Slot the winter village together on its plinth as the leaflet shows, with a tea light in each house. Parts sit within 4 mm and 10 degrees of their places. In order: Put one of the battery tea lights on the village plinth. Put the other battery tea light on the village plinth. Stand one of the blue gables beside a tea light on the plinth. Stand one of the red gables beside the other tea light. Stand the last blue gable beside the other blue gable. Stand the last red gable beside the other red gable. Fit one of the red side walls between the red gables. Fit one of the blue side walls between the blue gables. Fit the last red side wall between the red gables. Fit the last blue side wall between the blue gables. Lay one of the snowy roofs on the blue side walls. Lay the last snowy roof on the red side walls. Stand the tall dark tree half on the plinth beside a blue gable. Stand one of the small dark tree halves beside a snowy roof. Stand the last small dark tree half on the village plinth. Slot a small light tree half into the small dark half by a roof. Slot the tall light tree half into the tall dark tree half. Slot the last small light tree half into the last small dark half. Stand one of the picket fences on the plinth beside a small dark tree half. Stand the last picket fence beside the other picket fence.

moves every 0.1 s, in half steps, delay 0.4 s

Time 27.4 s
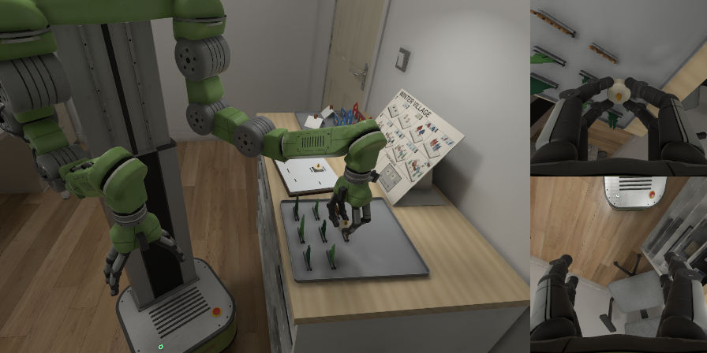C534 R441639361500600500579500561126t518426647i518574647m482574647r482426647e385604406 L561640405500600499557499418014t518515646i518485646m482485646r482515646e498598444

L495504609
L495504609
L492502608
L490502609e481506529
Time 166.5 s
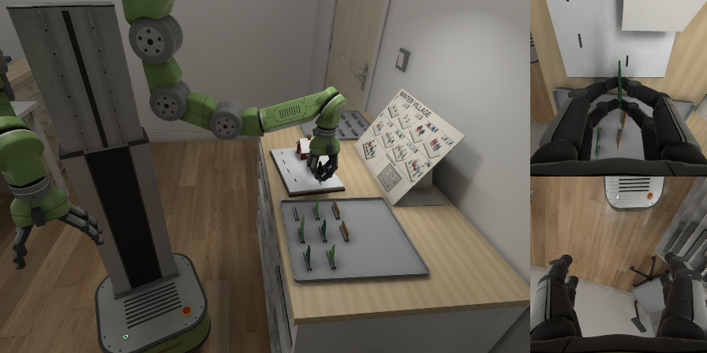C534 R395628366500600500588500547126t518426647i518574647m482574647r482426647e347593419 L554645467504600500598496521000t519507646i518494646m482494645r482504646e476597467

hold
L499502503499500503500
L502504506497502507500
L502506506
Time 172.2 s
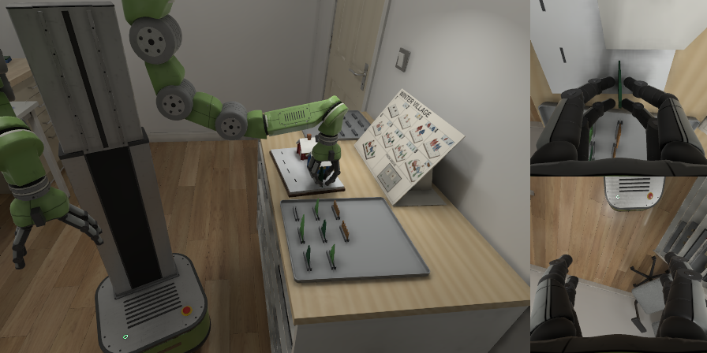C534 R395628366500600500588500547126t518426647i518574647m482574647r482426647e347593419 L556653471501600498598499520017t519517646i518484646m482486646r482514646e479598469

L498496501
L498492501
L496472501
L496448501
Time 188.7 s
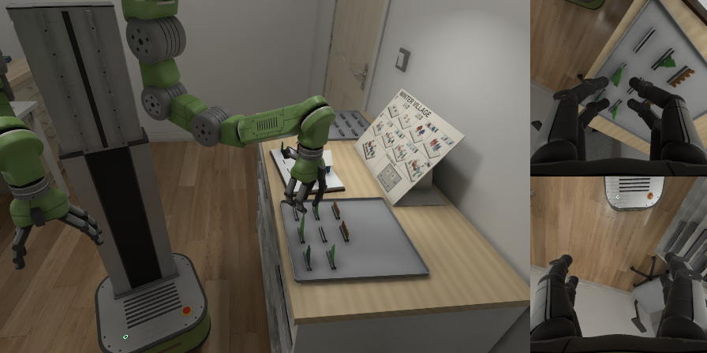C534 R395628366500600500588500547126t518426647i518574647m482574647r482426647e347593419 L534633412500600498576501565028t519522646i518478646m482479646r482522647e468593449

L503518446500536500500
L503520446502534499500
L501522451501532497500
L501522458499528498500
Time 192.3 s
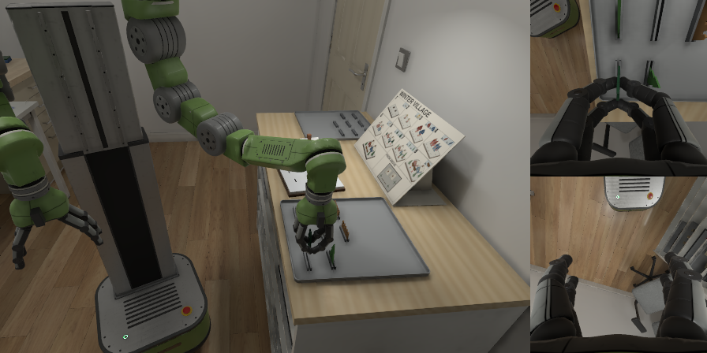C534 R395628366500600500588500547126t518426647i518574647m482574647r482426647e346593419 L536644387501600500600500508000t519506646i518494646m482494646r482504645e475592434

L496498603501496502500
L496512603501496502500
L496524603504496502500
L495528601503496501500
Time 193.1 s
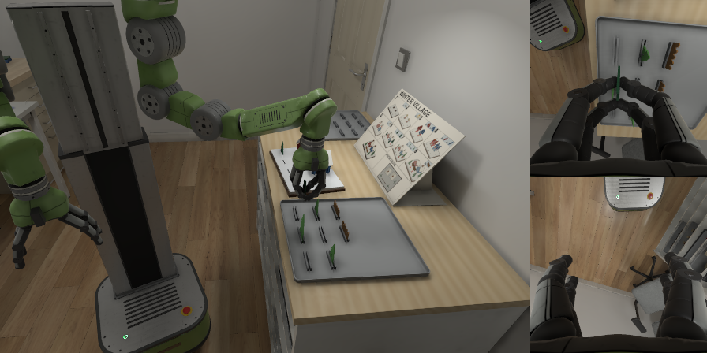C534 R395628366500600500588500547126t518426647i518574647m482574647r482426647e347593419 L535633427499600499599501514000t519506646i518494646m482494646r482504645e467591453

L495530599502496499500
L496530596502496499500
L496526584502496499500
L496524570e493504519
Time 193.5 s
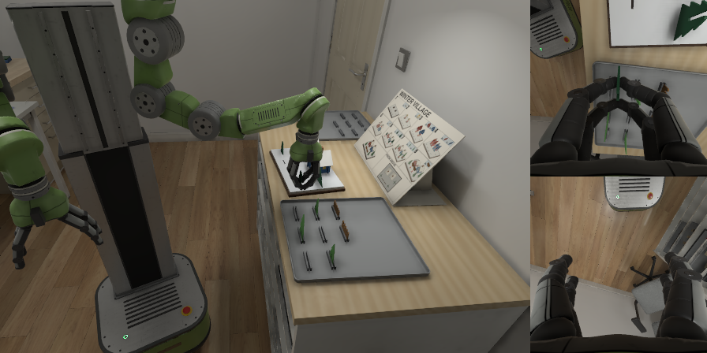C534 R395628366500600500588500547126t518426647i518574647m482574647r482426647e347593419 L535640449498600499598502518000t519506646i518494646m482494646r482504645e462595461

L494522549500498500500
L496520531500498500500
L498510516
hold
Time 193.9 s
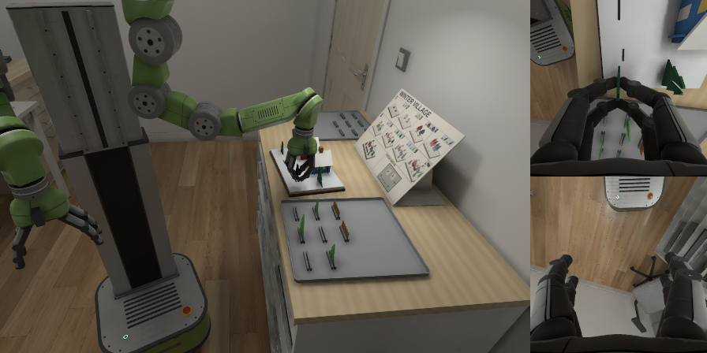C534 R395628366500600500588500547126t518426647i518574647m482574647r482426647e347593419 L535646468499600499598501520000t519506646i518494646m482494646r482504645e460598467

L497498499
hold
hold
hold
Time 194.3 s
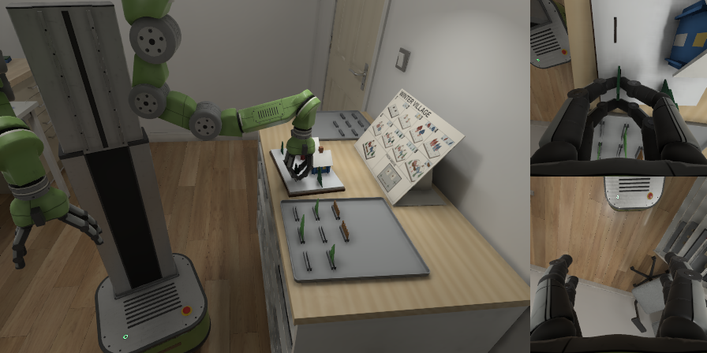C534 R395628366500600500588500547126t518426647i518574647m482574647r482426647e347593419 L535650474499600499598501521000t519506646i518494646m482494646r482504645e459599469

L498502501500498500500
L501506502
L501508502
L500506500
L498508501
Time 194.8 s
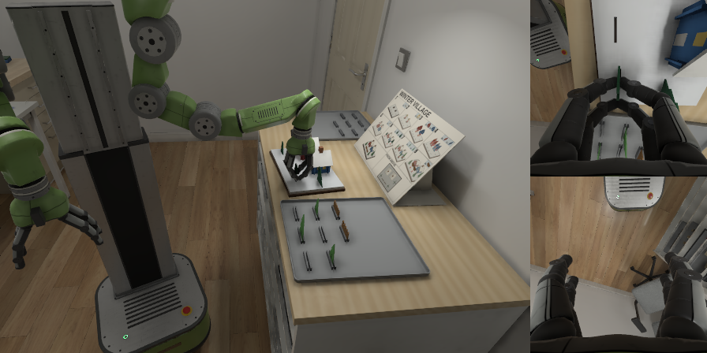C534 R395628366500600500588500547126t518426647i518574647m482574647r482426647e347593419 L535650474499600499598501521000t519506646i518494646m482494646r482504645e459599469

L498510501
L498510501
L496514501498500501500
hold
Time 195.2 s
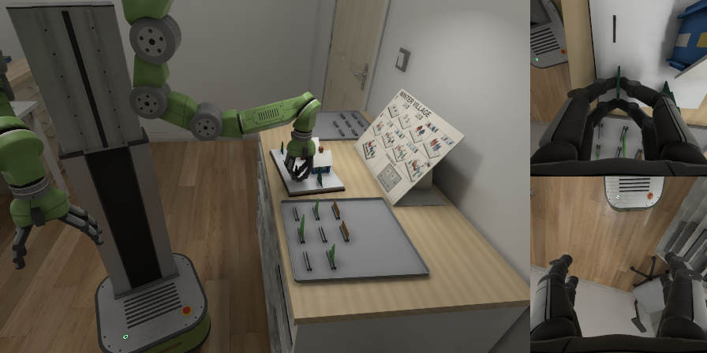C534 R395628366500600500588500547126t518426647i518574647m482574647r482426647e347593419 L535652474499600499598502522000t519506646i518494646m482494646r482504645e460599469

hold
hold
L497498499
L497488499
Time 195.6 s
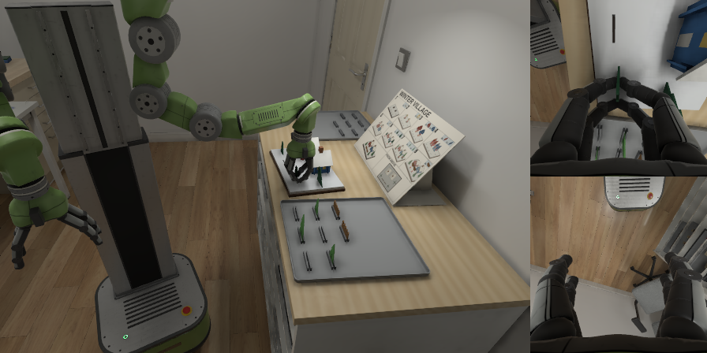C534 R395628366500600500588500547126t518426647i518574647m482574647r482426647e347593419 L535653474499600499598501522000t519506645i518493646m482494646r482504645e460600469

L498488501
hold
hold
hold
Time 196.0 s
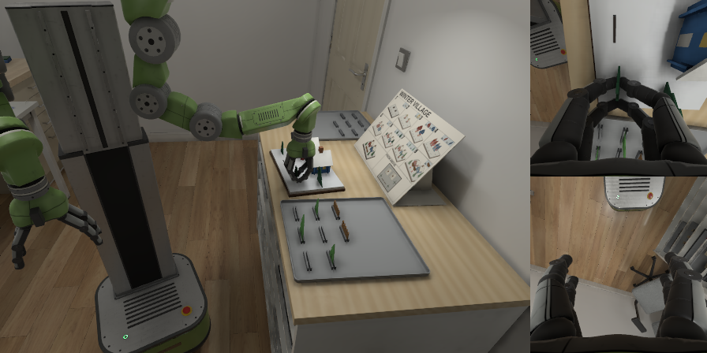C534 R395628366500600500588500547126t518426647i518574647m482574647r482426647e347593419 L535652474498600499598502522000t519506645i518494646m482494646r482504645e460600469

L497500499
L497504499501502502500
L498508501
L498510501
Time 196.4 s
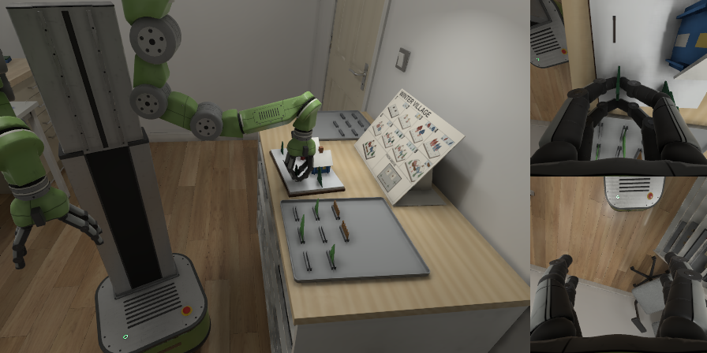C534 R395628366500600500588500547126t518426647i518574647m482574647r482426647e347593419 L535651474498600498598502522000t519506645i518494646m482494646r482504645e460599469

L498510501
L498508501500500500500
L497506499
hold
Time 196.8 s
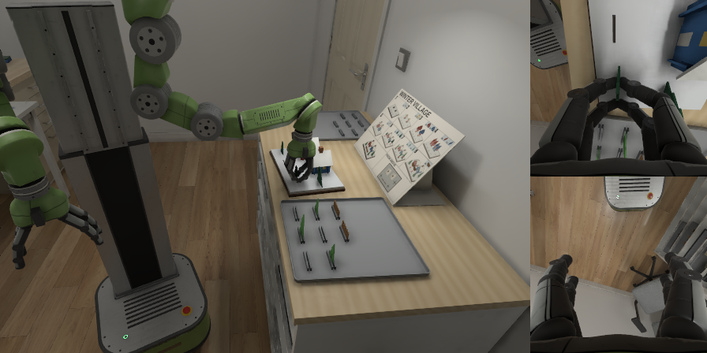C534 R395628366500600500588500547126t518426647i518574647m482574647r482426647e347593419 L535653474497600499598503521000t519506645i518494646m482494646r482504645e460599469

hold
hold
Lt500489494i500520490m500518490r500482490
Lt500501500i500501500m500501500r500499500
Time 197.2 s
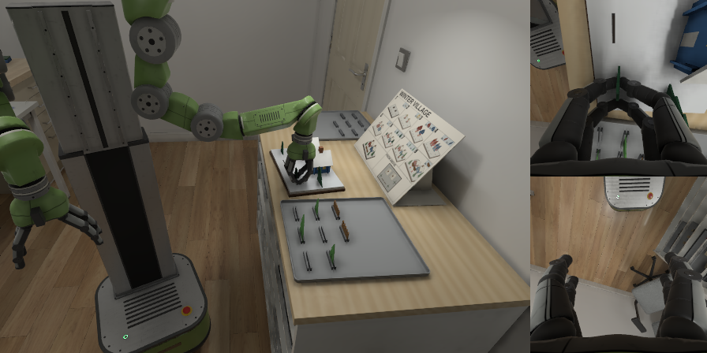C534 R395628366500600500588500547126t518426647i518574647m482574647r482426647e347593419 L535654474497600499598503521000t519506645i518493646m482494646r482504645e461600469

Li500499500m500499500r500501500
Lt500501500i500498500m500499500r500501500
Lt500501499i500498499m500499499r500501499
L498498501t500502499i500498499m500498499r500502499
Lt500509500i500491500m500491500r500510500
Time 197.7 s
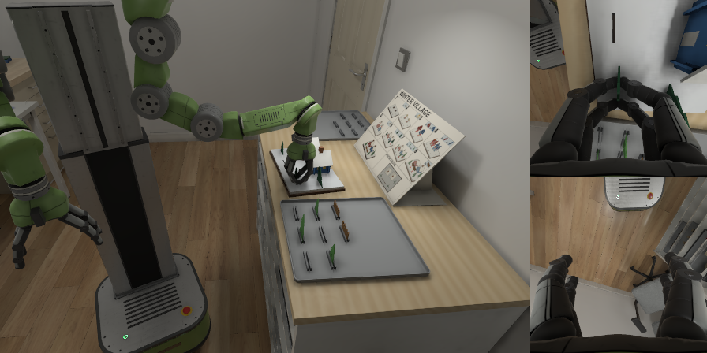C534 R395628366500600500588500547126t518426647i518574647m482574647r482426647e347593419 L535654474497600499598503521000t519507646i518494646m482494646r482504646e460600469

Lt500514501i500487501m500487501r500514501
Lt500511501i500489501m500488501r500513501
hold
Lr500504500
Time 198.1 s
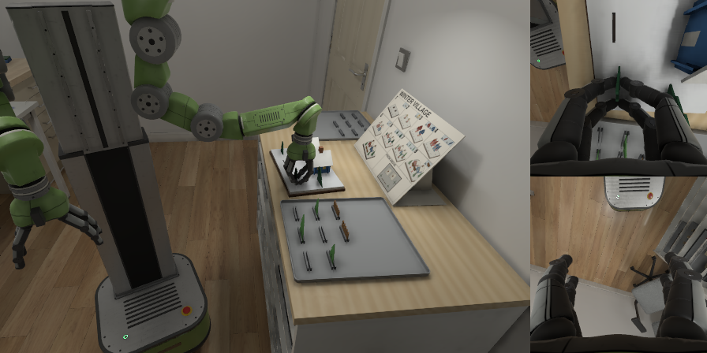C534 R395628366500600500588500547126t518426647i518574647m482574647r482426647e347593419 L535655474497600499598503521003t519509645i518490646m482492646r482507646e460600469

hold
hold
hold
L498486501
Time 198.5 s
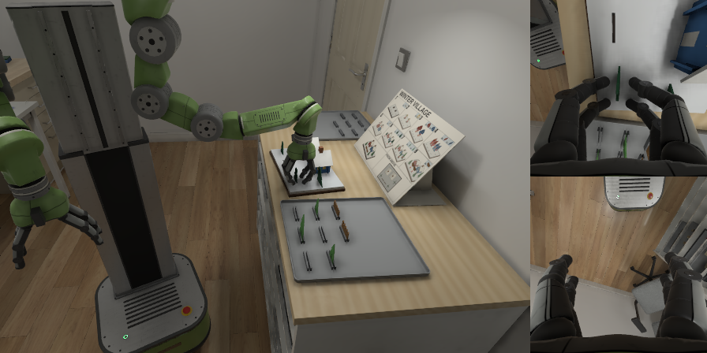C534 R395628366500600500588500547126t518426647i518574647m482574647r482426647e347593419 L535654474497600499598503521027t519522646i518479647m482479647r482520647e460600469

L497466502
L497446499
L498426497
L505430478500502500500
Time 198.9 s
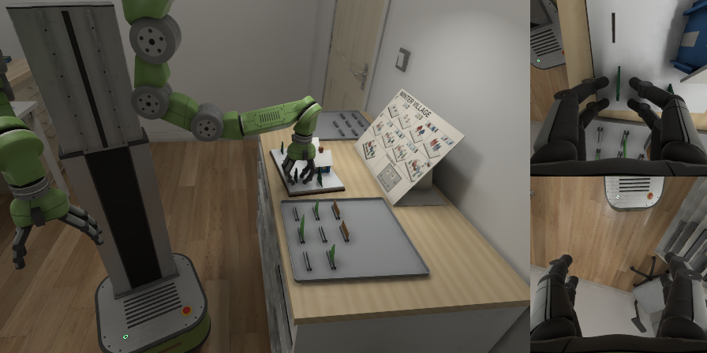C534 R395628366500600500588500547126t518426647i518574647m482574647r482426647e347593419 L535654474497600499598503521028t519522646i518478647m482478647r482522646e460600469

L516454444501506497500
L525478419501508497500
L530494411500508500500
L530500411500508500500
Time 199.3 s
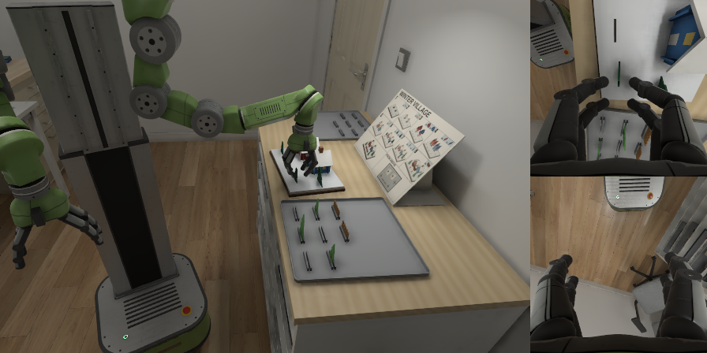C534 R395628366500600500588500547126t518426647i518574647m482574647r482426647e347593419 L535644474497600499598503521028t519522646i518478647m482478647r482522646e461596469

L528500412499508498500
L524502420499508496500
L520506432499506496500
L515508450499504498500
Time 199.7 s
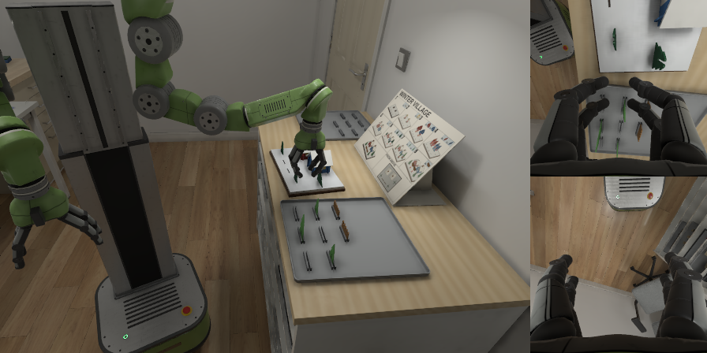C534 R395628366500600500588500547126t518426647i518574647m482574647r482426647e347593419 L540637459498600500599502516028t519522646i518478647m482478647r482522646e467592465

L510508465499504498500
L504508481
L500504493
hold
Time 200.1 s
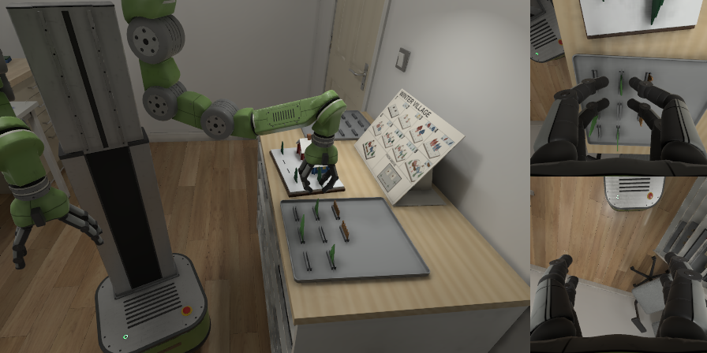C534 R395628366500600500588500547126t518426647i518574647m482574647r482426647e347593419 L546639441499600500599500511028t519522646i518478647m482478647r482522646e473592458

hold
L497518502t500498501i500503500m500503500r500497500
L497540499t500496501i500506500m500505500r500495500
L499554498t500496500m500505500
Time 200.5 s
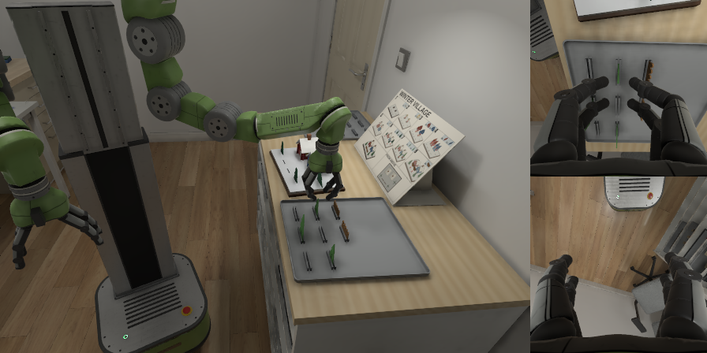C534 R395628366500600500588500547126t518426647i518574647m482574647r482426647e347593419 L548641436500600500600500509028t519522646i518478647m482478647r482522646e475593456

L500556500t500494500i500506500m500505500r500495500
L498546501t500494500i500506500m500505500r500495500
L497530502i500506500m500505500r500495500
L497514502t500495500i500506500m500505500r500495500
